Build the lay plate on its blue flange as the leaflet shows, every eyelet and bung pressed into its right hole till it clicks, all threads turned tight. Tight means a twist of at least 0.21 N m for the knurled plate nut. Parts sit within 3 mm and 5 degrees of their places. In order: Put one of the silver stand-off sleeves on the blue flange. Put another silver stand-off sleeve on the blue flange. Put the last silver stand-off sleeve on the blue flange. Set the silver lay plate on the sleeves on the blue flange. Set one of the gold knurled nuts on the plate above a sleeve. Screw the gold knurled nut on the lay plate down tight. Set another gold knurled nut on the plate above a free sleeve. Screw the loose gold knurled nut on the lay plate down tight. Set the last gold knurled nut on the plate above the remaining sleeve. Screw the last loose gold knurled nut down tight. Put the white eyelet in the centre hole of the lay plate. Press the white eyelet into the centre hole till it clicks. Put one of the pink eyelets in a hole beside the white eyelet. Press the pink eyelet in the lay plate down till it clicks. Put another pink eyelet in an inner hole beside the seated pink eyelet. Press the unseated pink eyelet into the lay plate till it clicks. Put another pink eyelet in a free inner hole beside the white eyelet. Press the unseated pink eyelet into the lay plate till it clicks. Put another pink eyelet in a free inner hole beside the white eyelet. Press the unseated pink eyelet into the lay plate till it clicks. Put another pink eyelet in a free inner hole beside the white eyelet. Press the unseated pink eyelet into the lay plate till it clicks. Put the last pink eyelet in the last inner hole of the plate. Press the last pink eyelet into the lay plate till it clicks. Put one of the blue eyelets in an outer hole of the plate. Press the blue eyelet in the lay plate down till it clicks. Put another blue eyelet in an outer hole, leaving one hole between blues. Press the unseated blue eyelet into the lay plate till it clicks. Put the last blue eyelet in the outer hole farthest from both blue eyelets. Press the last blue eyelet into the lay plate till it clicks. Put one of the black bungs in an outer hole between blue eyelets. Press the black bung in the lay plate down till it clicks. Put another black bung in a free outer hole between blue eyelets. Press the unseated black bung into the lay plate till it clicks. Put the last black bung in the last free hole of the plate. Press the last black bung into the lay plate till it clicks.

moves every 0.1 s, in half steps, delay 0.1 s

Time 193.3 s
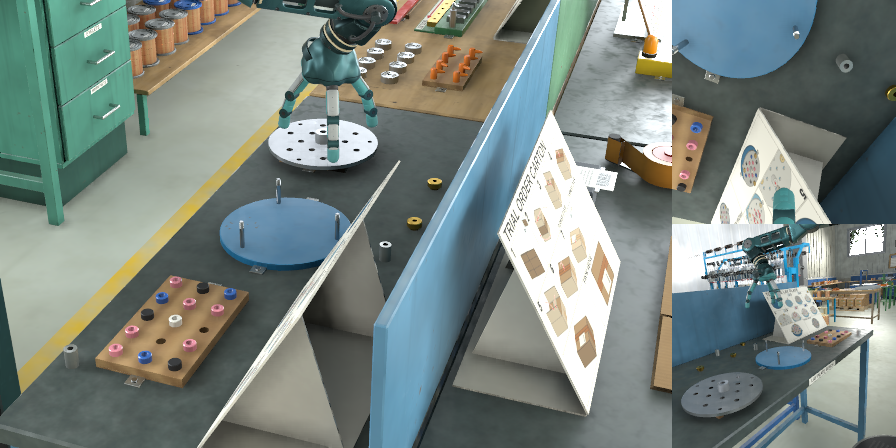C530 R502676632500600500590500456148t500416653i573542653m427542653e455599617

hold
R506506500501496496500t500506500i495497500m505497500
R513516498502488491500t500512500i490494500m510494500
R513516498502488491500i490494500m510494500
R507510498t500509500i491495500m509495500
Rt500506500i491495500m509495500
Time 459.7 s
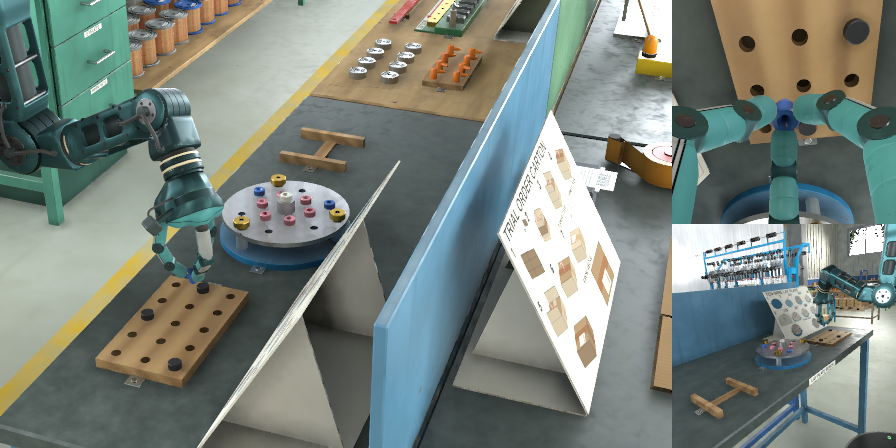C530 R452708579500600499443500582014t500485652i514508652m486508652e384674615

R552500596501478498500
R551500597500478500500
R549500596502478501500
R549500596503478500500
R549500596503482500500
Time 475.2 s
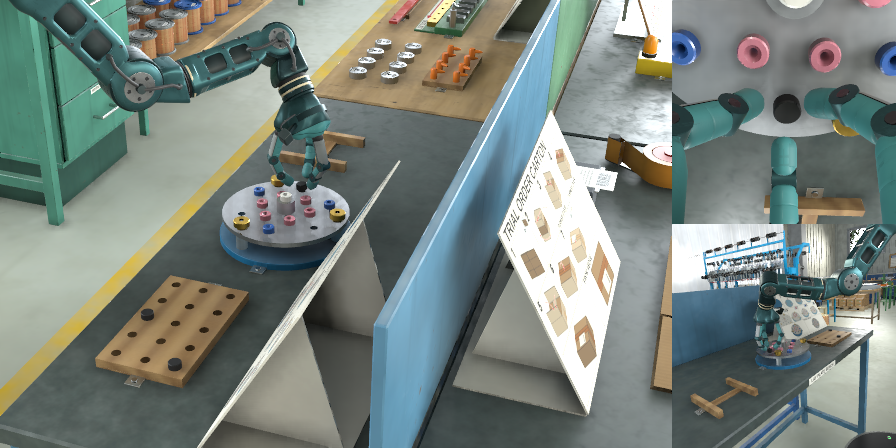C530 R489714663500600500431500572031t500477653i520512653m479512652e420659643

R498496499t500505500i495497500m505497500
R500496500t500505500m505497500
Rt500505500i495497500m505497500
Rt500505500i495497500m505497500
Rt500505500i495497500m505497500
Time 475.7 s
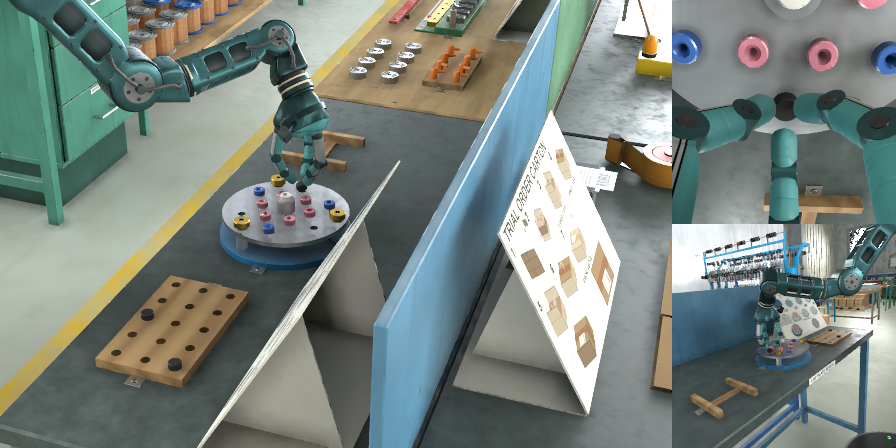C530 R489713662500600500431500572015t500485653i514508653m485508653e420659643

R500502500t500505500i495497500m505497500
R500504500t500505500i495497500m505497500
R500508500t500505500i495497500m505497500
R500510500t500505500i495497500m505497500
R496516499t500504498i494497497m505497497
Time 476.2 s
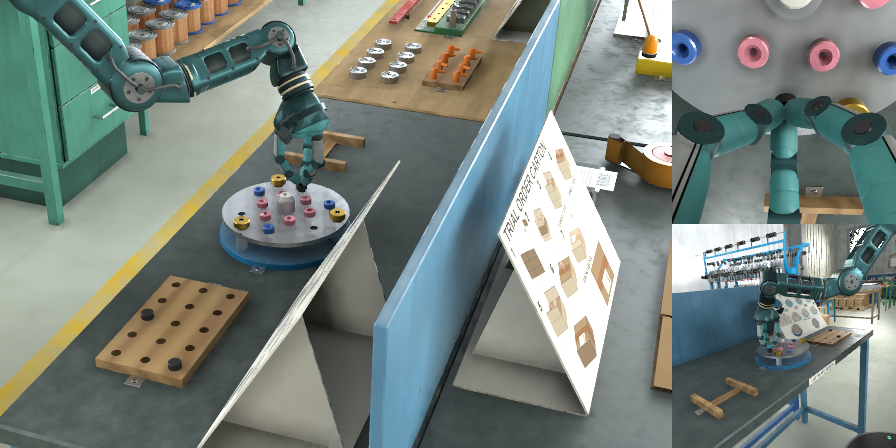C530 R489713663500600500431500572002t500492653i508505653m491505653e420659643

R494526498t500506497i493496496m507496496
R491536498t500506497
R491538498i493496497
R491534498t500511495i488493494m512493494
Rt500516491i482490489m518490489
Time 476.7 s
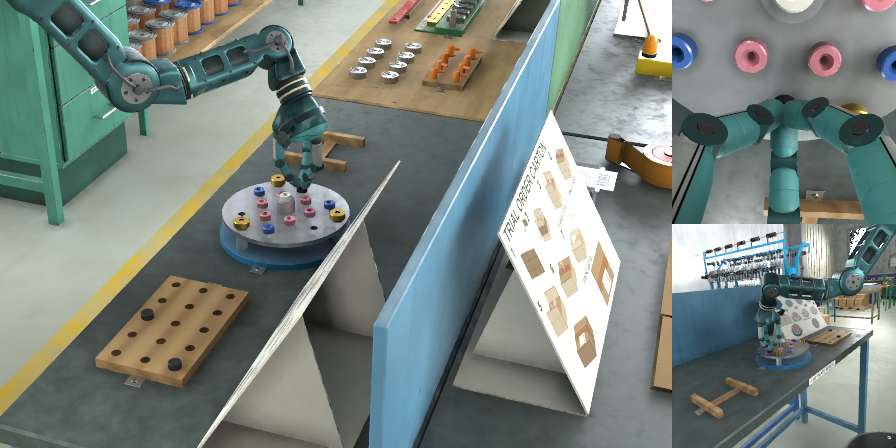C530 R489715662502600500431501572000t500492653i506503652m493504652e419660642

Ri481489488m519489488
hold
R494530498i482490489m517490489
R497516500t500509494i489494493m510494493
R502498501t500496498i503502498m497502498
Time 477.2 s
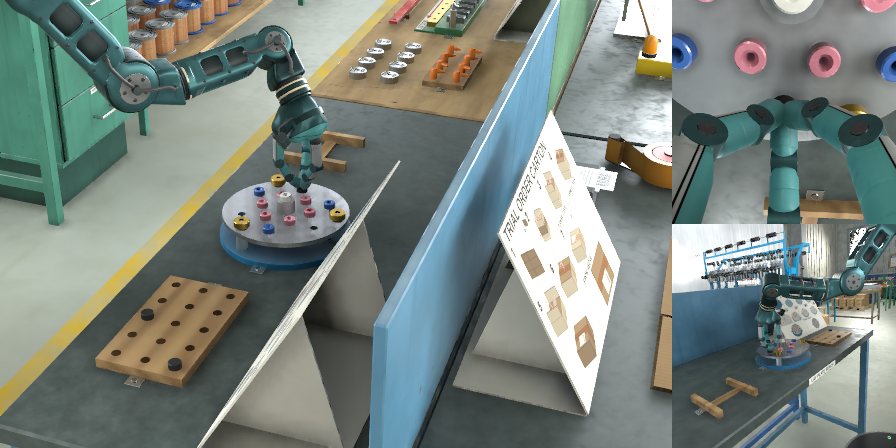C530 R489715662502600501431501572000t500492654i506503652m494503652e419660642

R502476501t500486499i512507500m488507500
R498454496t500486500i513508501m487507501
R478448468500504500500
R456456435500506500500i506503501
R443472413500506500500m498501500
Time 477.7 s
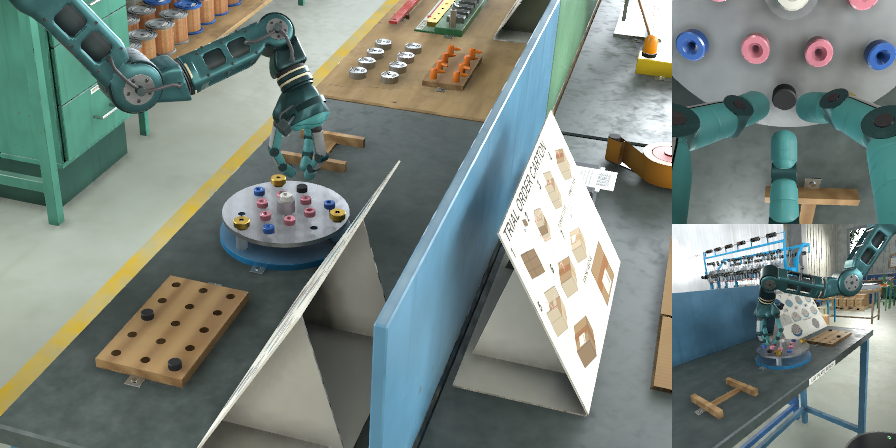C530 R488708660500600500432500573024t500479652i517510653m483510653e419661641

R439488405500506500500
R439498402499508502500
R439500402499508502500
R438500404499508502500
R437500405499508502500
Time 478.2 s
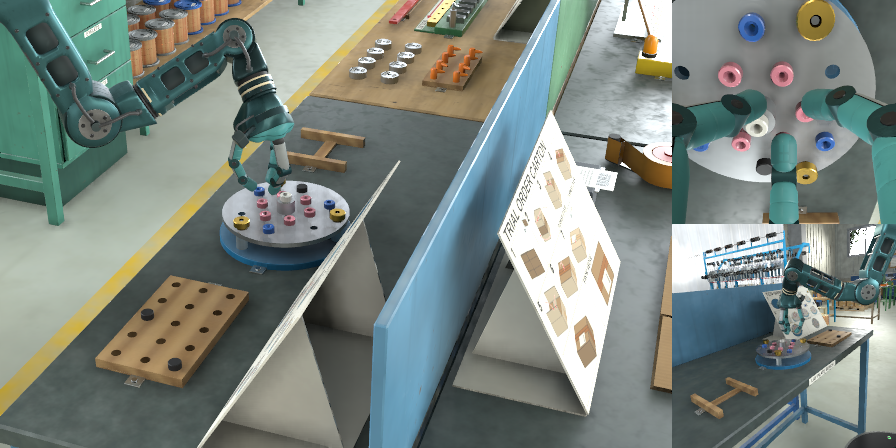C530 R473704637501600500436500577028t500478653i519511653m481511653e403670628

R438500404499508502500
R438502404500508500500
R438502404500508500500
R438500404499508502500
R438500404499508502500
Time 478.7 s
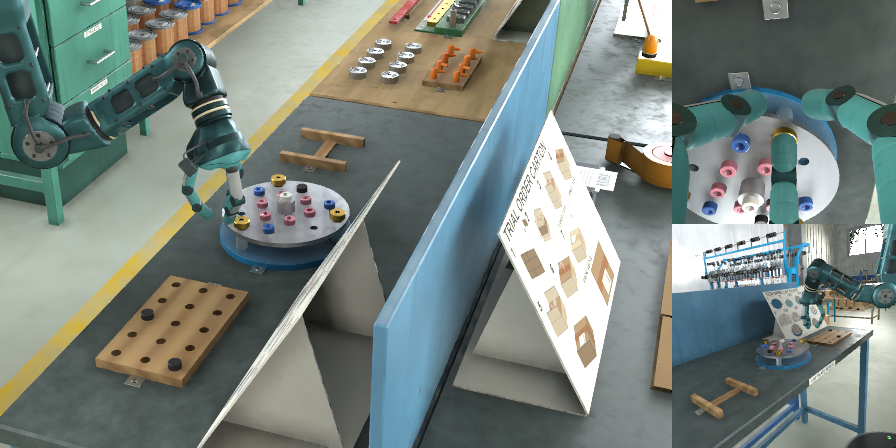C530 R457704612501600501442500581028t500478653i519511653m481511653e386674619

R438502404497508500500
R439508405497508500500
R439516405497508500500
R443532411500506500500
R449550421500506500500
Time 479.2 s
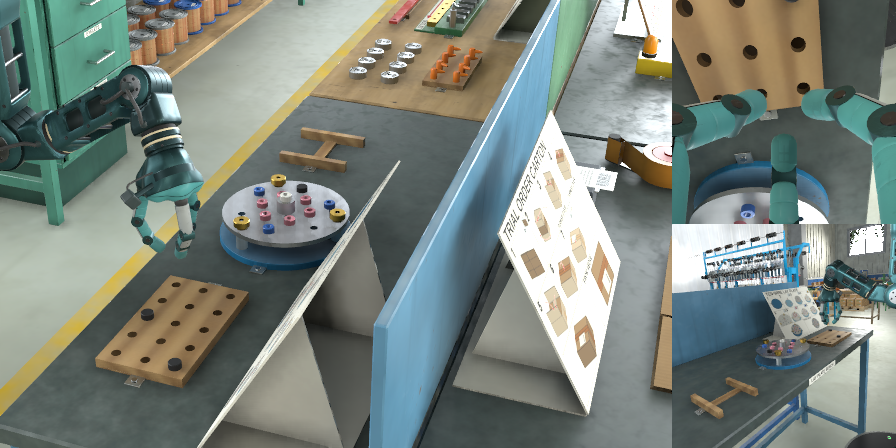C530 R442705589500600500447500585028t500478653i519511653m481511653e374675619

R463572444
R479582469
R494574489
R498554499
R500528500
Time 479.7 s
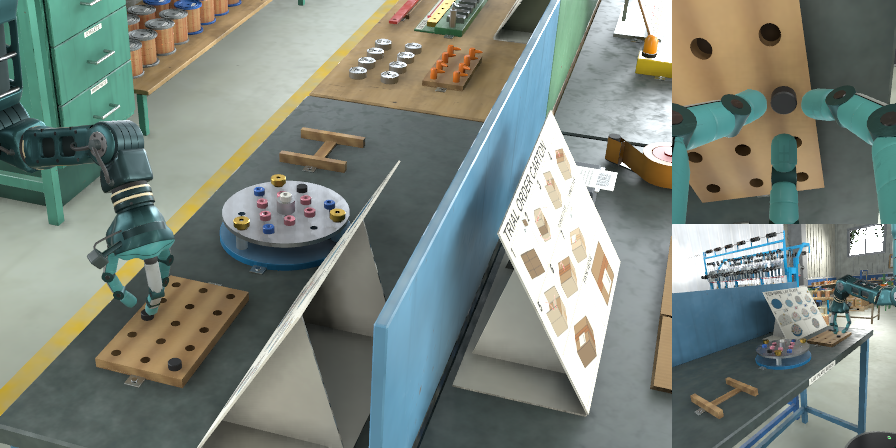C530 R433722574500600501450499587028t500478653i519511653m481511653e368674624

R500510500
hold
hold
Rt500505500i496497500m504497500
hold
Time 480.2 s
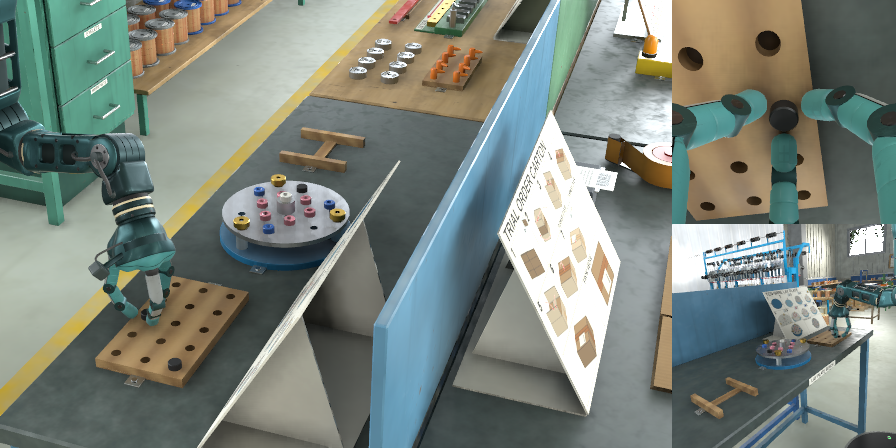C530 R433726574500600500450500587028t500478653i519511653m481511653e368674624

Rt500505500
Rt500505500i495497500m505497500
Rt500505500m505497500
Rt500501499i499499499m501499499
Rt500505497i493496496m507496496
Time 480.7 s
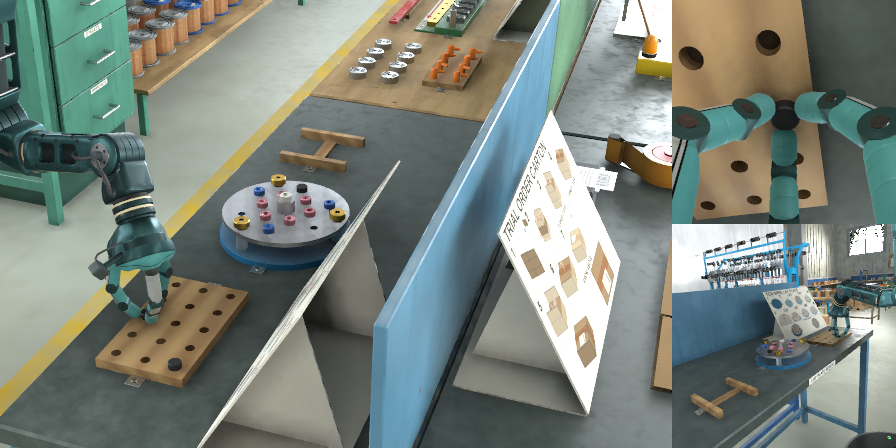C530 R433725574500600500450500587017t500484653i515509653m485509654e368674624

Rt500510494i487492492m513493492
Rt500513493i483490490m517490490
Ri484491491m516491491
R500488500
R500466500
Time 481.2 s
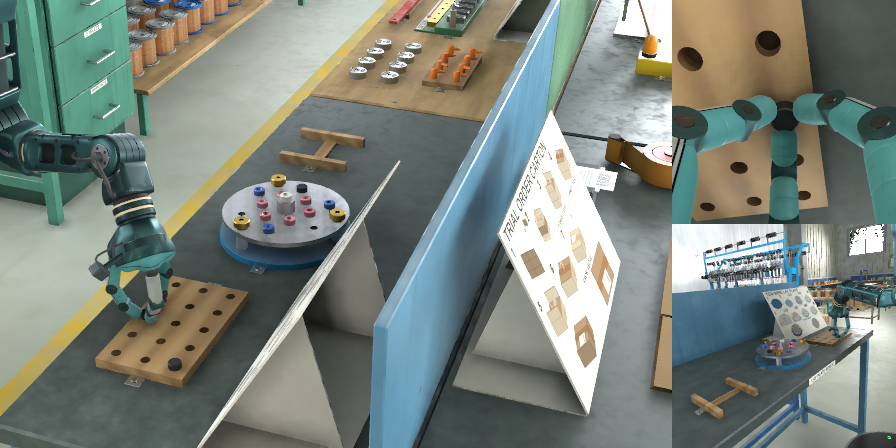C530 R433726574500600500450500587014t500485652i514508652m486508652e368674624

R511442509500498500500t500511495
R527426524500494500500
R551432542500490500500
R572452560500488500500
R583474572500490500500
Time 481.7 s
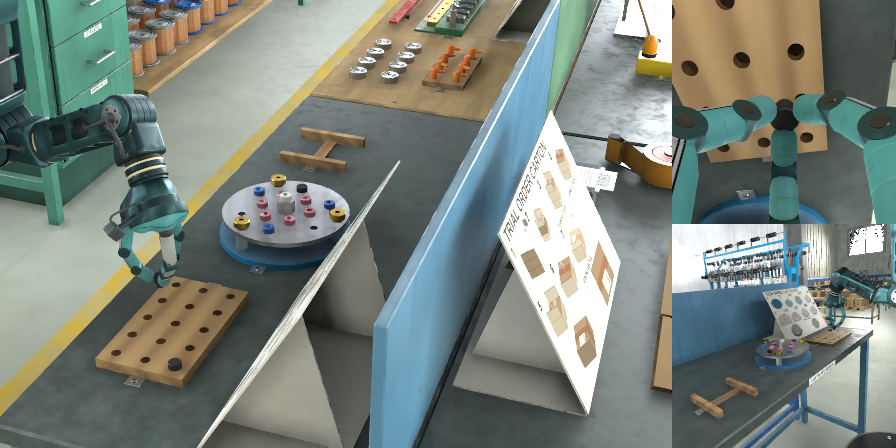C530 R440711580500600500446500584015t500485652i514508652m486508652e371674621

R588490576502490501500
R588496576502490501500
R588498576500490500500
R588500576501490498500
R588500576501490498500
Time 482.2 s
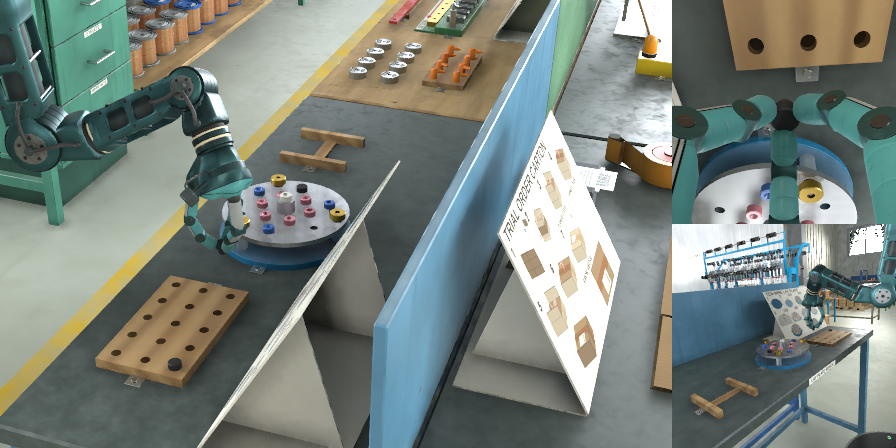C530 R462708600500600499439500579014t500485652i514508652m486508652e388674617

R588500576501490498500
R588500576501488498500
R588500576501490498500
R586498575500494500500
R577498567
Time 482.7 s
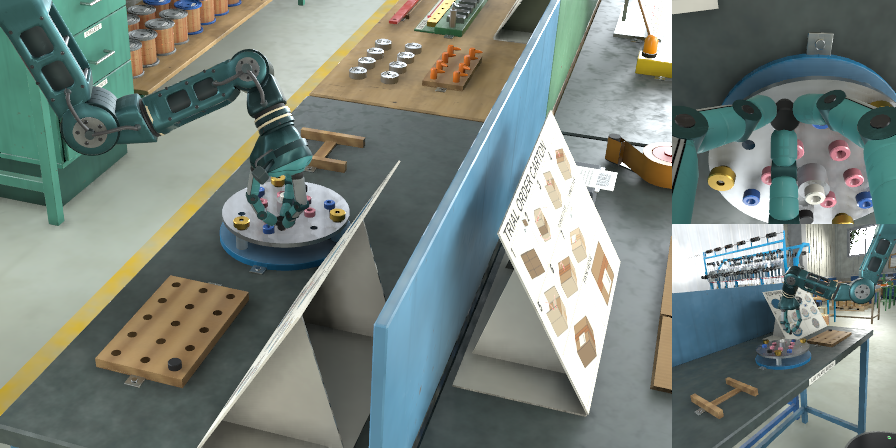C530 R485709620500600500432500573014t500485652i514508652m486508652e407669622

R560500552
R536500531501500498500
R515498513
hold
hold
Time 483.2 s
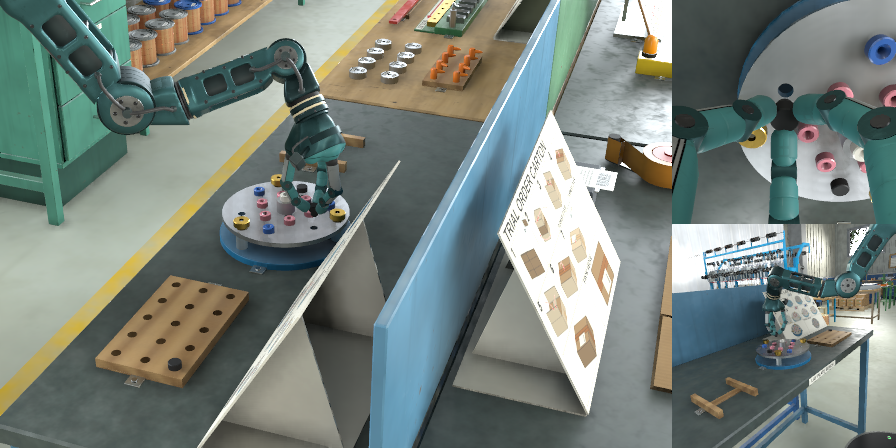C530 R496708629500600500431500573014t500485652i514508652m486508652e420662628

hold
hold
R500514503
R500524503
R499530502
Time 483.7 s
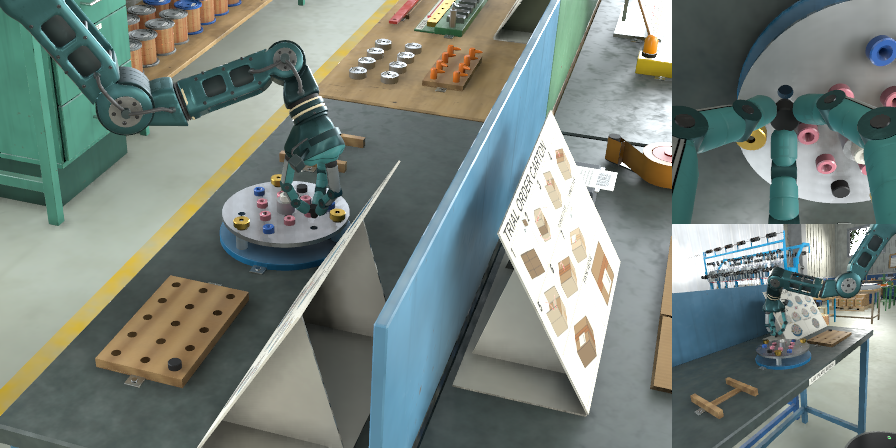C530 R495710629500600500432500573014t500485652i514508652m486508652e420663628

R500526500
R500524500
R500518500
R500510500
hold
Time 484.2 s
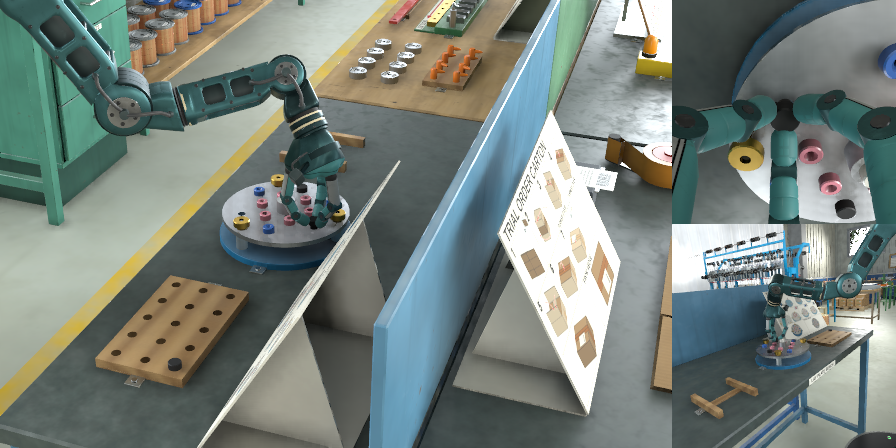C530 R496716630500600500431500573014t500485652i514508652m486508652e419663628

R500506500
hold
Rt500514493i481489488m519489488
Rt500523486i470483477m530483477
Rt500528482i465480471m534480471
R497510500i465480471
R497516500m534481471
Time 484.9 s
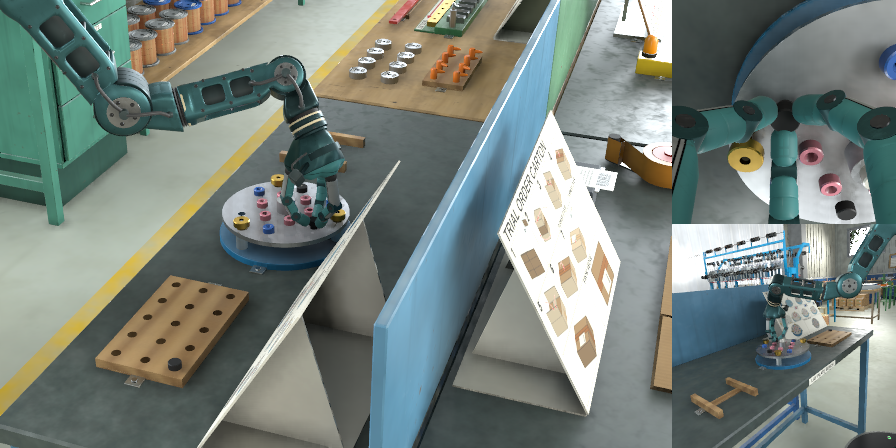C530 R496716630500600500431500573013t500486651i513508651m487507651e419663628

R496520499m534481471
R494522500m534481471
R494522500
R497518500
R499512502
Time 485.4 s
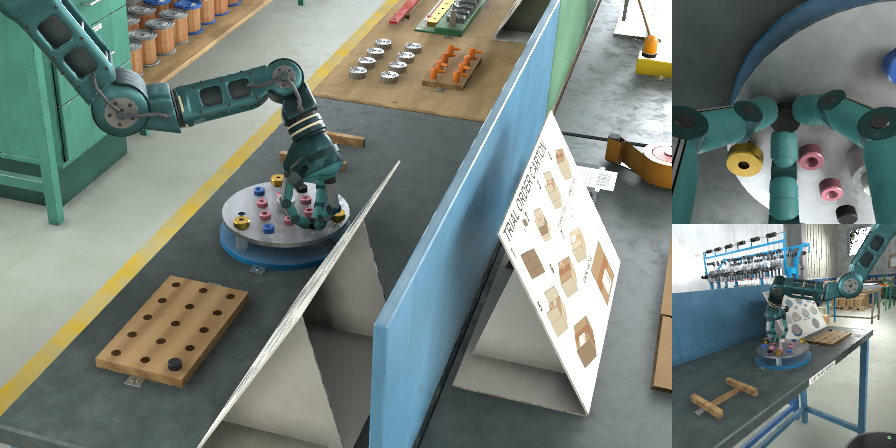C530 R495717629502600500432501573013t500486651i513508651m487507651e419663628

R500506500
R502504501
hold
hold
R500504500t500515493i480489488m519489489
R500502500t500501500i499500500m501500500
